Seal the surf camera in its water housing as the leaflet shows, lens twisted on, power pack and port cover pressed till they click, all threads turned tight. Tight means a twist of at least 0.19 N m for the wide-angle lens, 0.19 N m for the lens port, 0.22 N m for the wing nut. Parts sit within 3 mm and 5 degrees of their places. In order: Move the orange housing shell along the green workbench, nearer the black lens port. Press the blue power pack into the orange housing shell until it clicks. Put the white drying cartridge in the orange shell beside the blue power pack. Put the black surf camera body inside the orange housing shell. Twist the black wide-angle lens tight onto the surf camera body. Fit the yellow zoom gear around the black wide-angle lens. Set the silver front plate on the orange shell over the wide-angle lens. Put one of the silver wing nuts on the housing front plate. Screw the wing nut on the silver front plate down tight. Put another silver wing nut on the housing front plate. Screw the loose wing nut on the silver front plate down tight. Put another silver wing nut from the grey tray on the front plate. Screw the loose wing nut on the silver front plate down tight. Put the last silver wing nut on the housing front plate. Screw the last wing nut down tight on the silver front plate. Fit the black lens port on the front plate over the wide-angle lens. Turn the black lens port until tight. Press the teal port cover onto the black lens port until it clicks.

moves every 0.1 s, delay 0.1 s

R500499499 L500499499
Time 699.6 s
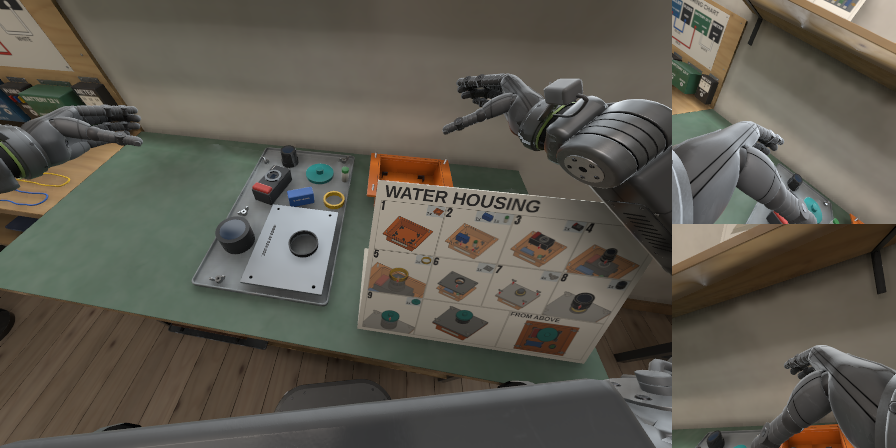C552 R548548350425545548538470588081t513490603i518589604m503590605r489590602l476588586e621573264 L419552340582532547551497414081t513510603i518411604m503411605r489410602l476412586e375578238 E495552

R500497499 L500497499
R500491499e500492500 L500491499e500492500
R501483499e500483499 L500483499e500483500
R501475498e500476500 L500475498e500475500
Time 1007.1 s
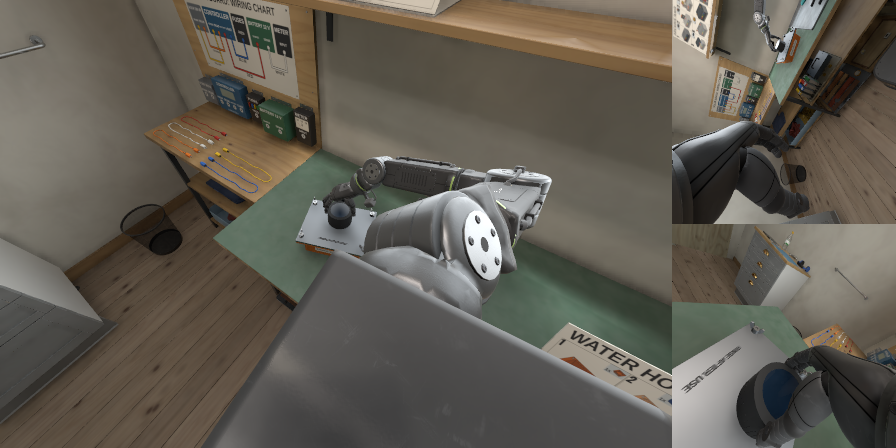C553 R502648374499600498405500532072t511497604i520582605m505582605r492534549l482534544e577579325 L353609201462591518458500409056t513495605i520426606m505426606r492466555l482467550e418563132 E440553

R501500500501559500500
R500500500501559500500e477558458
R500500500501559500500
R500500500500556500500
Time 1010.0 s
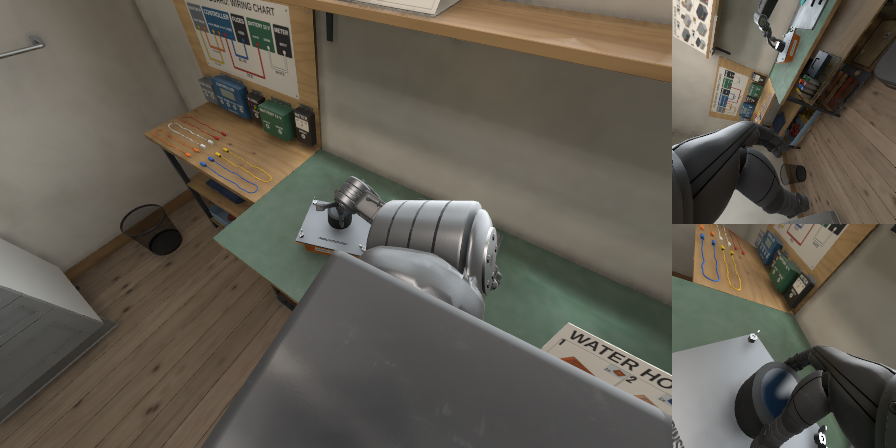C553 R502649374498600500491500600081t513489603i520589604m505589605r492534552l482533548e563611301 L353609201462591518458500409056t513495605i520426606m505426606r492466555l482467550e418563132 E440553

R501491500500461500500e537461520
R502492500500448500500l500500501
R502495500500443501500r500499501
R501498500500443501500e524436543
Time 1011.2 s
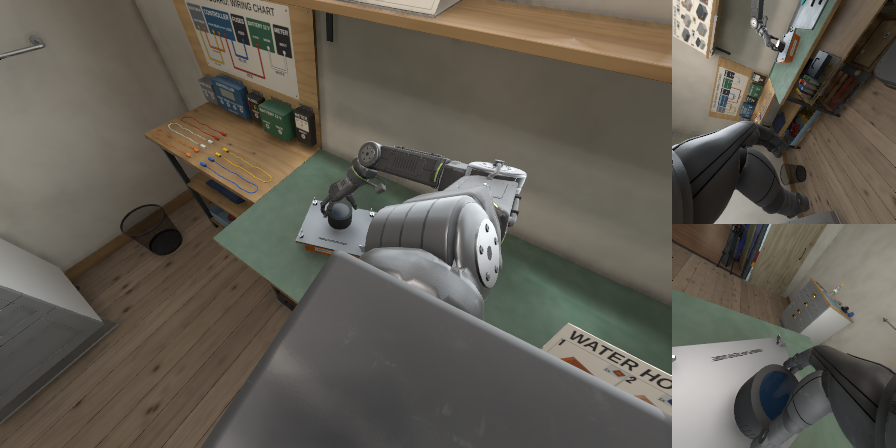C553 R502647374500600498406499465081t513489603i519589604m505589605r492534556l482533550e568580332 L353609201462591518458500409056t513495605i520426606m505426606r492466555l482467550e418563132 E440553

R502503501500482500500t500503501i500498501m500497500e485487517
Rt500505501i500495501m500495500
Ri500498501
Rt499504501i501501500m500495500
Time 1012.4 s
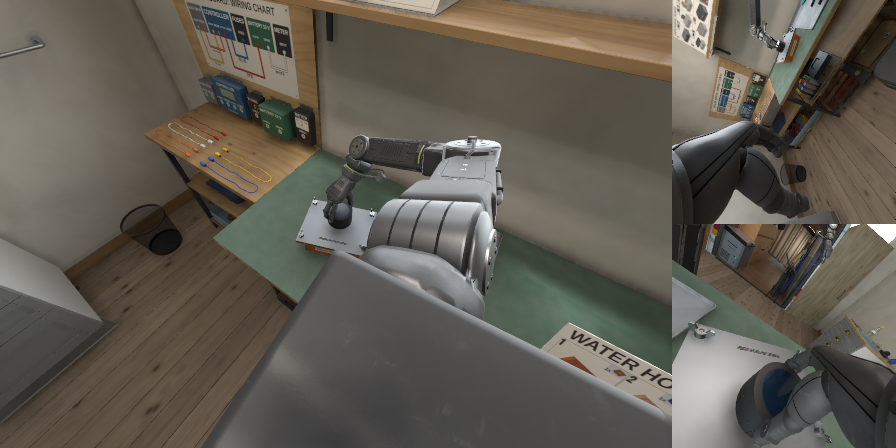C553 R502648374500600498423499436074t514497605i520584606m505583605r492534554l482533548e561575341 L353609201462591518458500409056t513495605i520426606m505426606r492466555l482467550e418563132 E440553

R500501499500539500500r500500498l501500498
R501501499500552500500r500500498l501501498
R501500499500557500500e534504467
R501500500500558500500r500500498l500500498e530516460
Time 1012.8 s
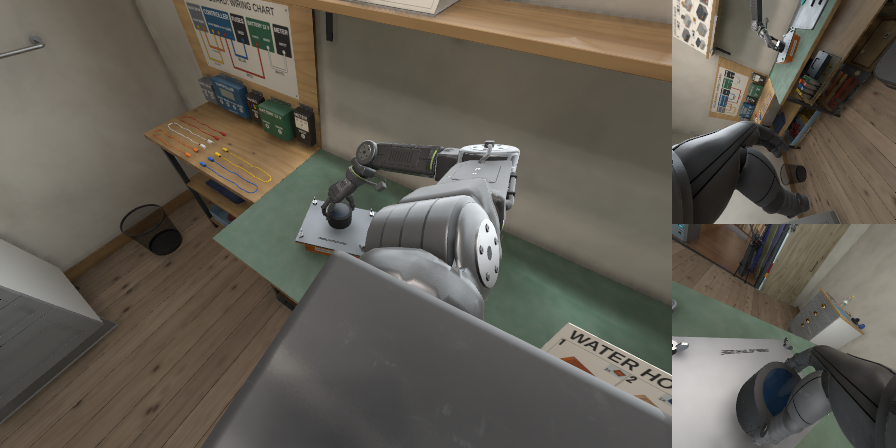C553 R502648374500600498405499470073t514498605i520585606m505583605r492534551l483534546e568575335 L353609201462591518458500409056t513495605i520426606m505426606r492466555l482467550e418563132 E440553

R501500500500558500500e523530454
R500500500500558500500e514538454
R500500500501558500500m500486500r500501498l500501498
R501501501501558500500
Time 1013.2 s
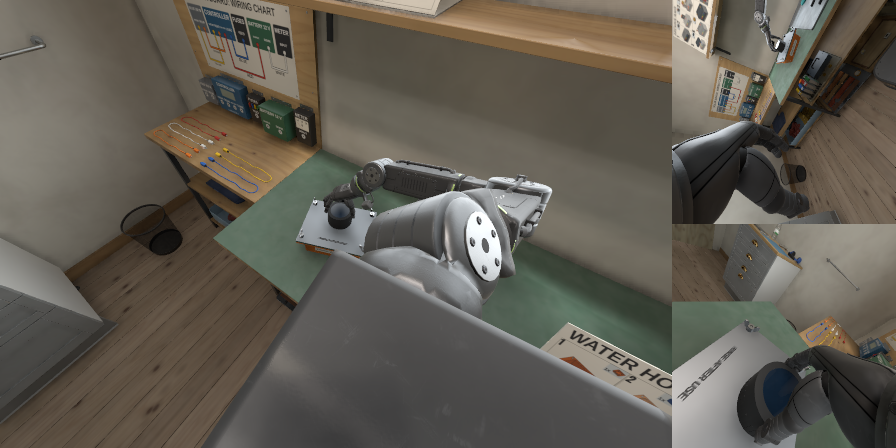C553 R503649374499600498409500540073t513498605i520585606m505583605r492534550l482534544e578583320 L353610201462591518458500409056t513495605i520426606m505426606r492466555l482467550e418563132 E440553

R501501501501559500500
R501500501501559500500e464557464
R501500501500556500500r499501499
R501500501500539500500
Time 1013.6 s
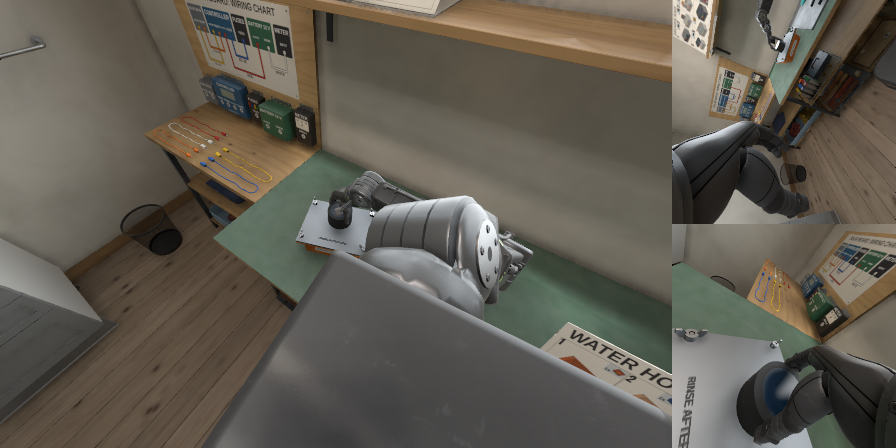C553 R502649374498600499458500591073t514498605i521585606m506583605r492535548l482535543e571603305 L353609201462591518458500409056t513495605i520426606m505426606r492466555l482467550e418563133 E440553

hold
R502500501500506499500
hold
hold
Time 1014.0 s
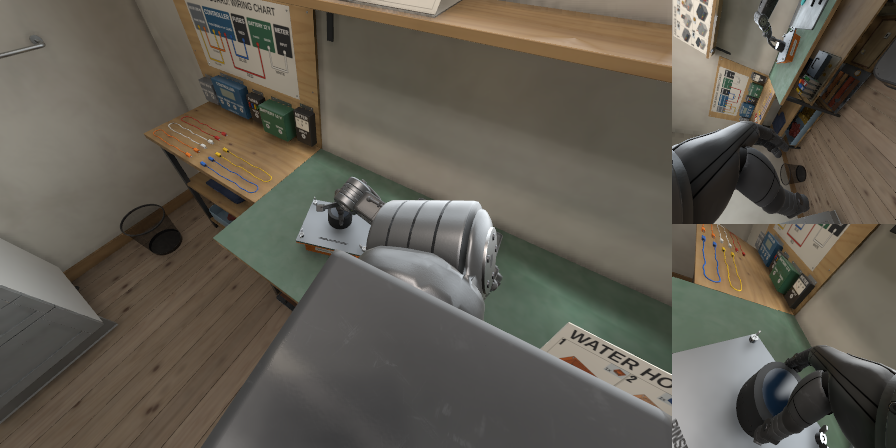C553 R502648374498600501491499600073t514498605i520585606m505583605r491535547l482535543e563611301 L353609201462591518458500409056t513495605i520426606m505426606r492466555l482467550e419563132 E440553

Rt499518501i499492502m500489500
Rt500506501i500497501m500496501
Rt500499500i500501500m500501500
Rt500499500m500501500
Rt500499500i499501500m500502500
Rt500499500m500503500
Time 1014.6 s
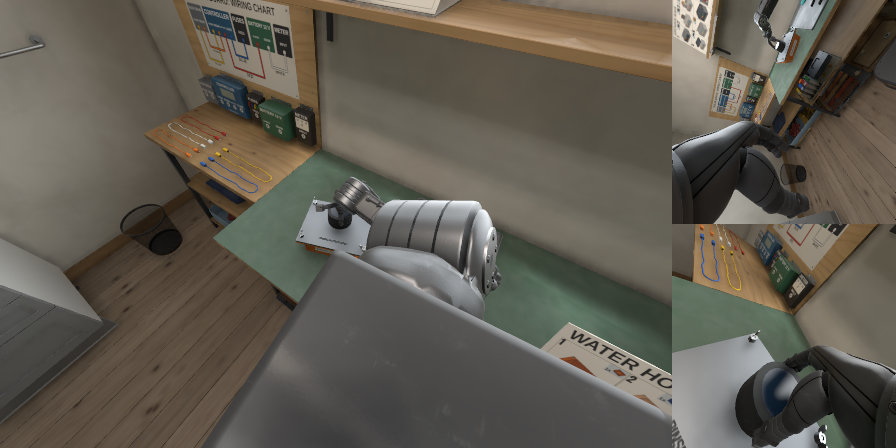C553 R502648374498600501491499600079t514495605i521588605m506584605r491535547l482535543e563611301 L353609201462591518458500409056t513495605i520426606m505426606r492466555l482467550e418563132 E440553

Rt500498500i499500500m500504500
hold
hold
Rt499500500
hold
R501500500t499501500
hold
hold
hold
Rt500501500
hold
hold
hold
hold
hold
Rt500499500
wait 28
R501499500500497500500
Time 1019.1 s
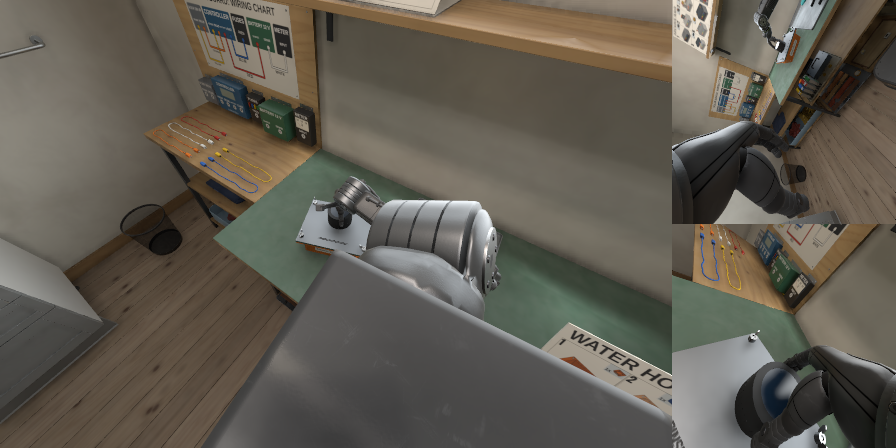C553 R502648374498600500492499600081t514492604i520588605m506589605r491535547l482535543e563611301 L353609201462591518458500409056t513495605i520426606m505426606r492466555l482467550e418563132 E440553

R501495500500481500500
R502492500500463500500
R502493500500451501500
R502495500500446501500t499499500i500501500m500501500r500498502l500498502
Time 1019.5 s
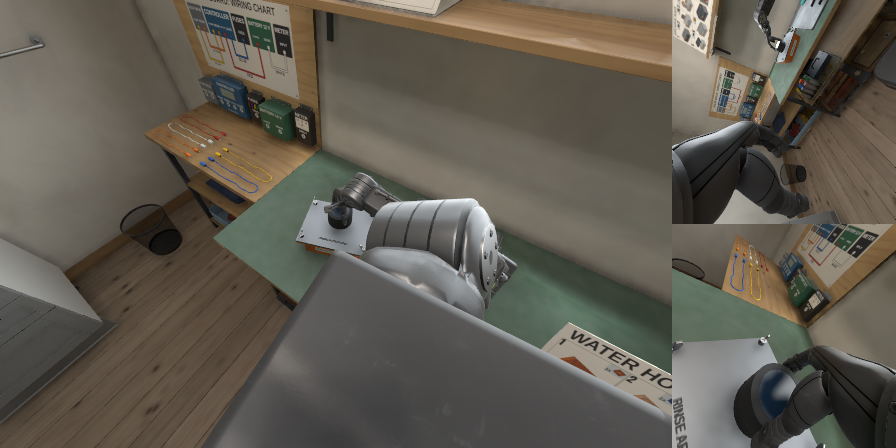C553 R503647374499600500463500593081t514492604i520588605m506589605r491535547l482535543e568606303 L353609201462591518458501409056t513495605i520426606m505426606r492466555l482467550e419563132 E440553

R501498500500445501500t499498500r500499505l500498505
R501499501499446501500r500500504e513448540
R501499501499447501500r500500503l500500502e499467534
R500498502500446502500t500499500r500500502l501500501
